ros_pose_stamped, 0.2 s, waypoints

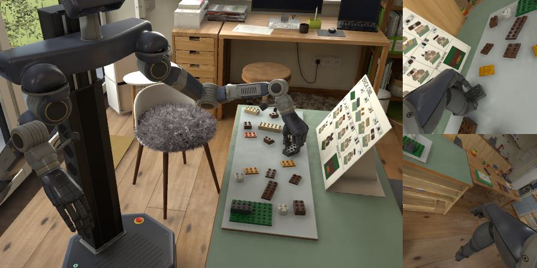R 335 -329 895, 0 0 -100, 100 1 0, 96, tips 15 -12 123, 21 106 124, 4 106 125, -13 107 122, -28 104 102. L 536 476 791, 0 0 -100, -97 24 0, 16, tips 15 -25 124, 15 -69 125, 6 -44 74, -10 -41 66, -22 -39 60. Base. Camera 1083 -692 1601, -56 65 -51, 76 65 0
right_pose: {position: {x: 0.3347, y: -0.3286, z: 0.8948}, orientation: {x: -0.704, y: -0.710, z: 0.001, w: 0.000}}
right_gripper: {position: 0.0960}
right_thumb: {thumb_x: 0.0150, thumb_y: -0.0120, thumb_z: 0.1231}
right_index: {index_x: 0.0211, index_y: 0.1056, index_z: 0.1242}
right_middle: {middle_x: 0.0040, middle_y: 0.1063, middle_z: 0.1253}
right_ring: {ring_x: -0.0125, ring_y: 0.1067, ring_z: 0.1216}
right_little: {little_x: -0.0281, little_y: 0.1044, little_z: 0.1022}
left_pose: {position: {x: 0.5358, y: 0.4760, z: 0.7909}, orientation: {x: -0.617, y: 0.787, z: 0.001, w: 0.000}}
left_gripper: {position: 0.0163}
left_thumb: {thumb_x: 0.0152, thumb_y: -0.0250, thumb_z: 0.1243}
left_index: {index_x: 0.0153, index_y: -0.0690, index_z: 0.1254}
left_middle: {middle_x: 0.0064, middle_y: -0.0437, middle_z: 0.0737}
left_ring: {ring_x: -0.0099, ring_y: -0.0407, ring_z: 0.0659}
left_little: {little_x: -0.0215, little_y: -0.0387, little_z: 0.0595}
base: {forward: 0.0000, left: 0.0000, turn_left: 0.000}

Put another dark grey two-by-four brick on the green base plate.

right_pose: {position: {x: 0.3347, y: -0.3283, z: 0.8949}, orientation: {x: -0.704, y: -0.710, z: 0.001, w: 0.000}}
left_pose: {position: {x: 0.5355, y: 0.4759, z: 0.7934}, orientation: {x: -0.617, y: 0.787, z: 0.001, w: 0.000}}
left_gripper: {position: 0.0001}
left_thumb: {thumb_x: 0.0163, thumb_y: -0.0407, thumb_z: 0.1203}
left_index: {index_x: 0.0173, index_y: -0.0543, index_z: 0.1214}
left_middle: {middle_x: 0.0064, middle_y: -0.0437, middle_z: 0.0713}
left_ring: {ring_x: -0.0099, ring_y: -0.0407, ring_z: 0.0635}
left_little: {little_x: -0.0210, little_y: -0.0392, little_z: 0.0571}
base: {forward: 0.0000, left: 0.0001, turn_left: 0.000}
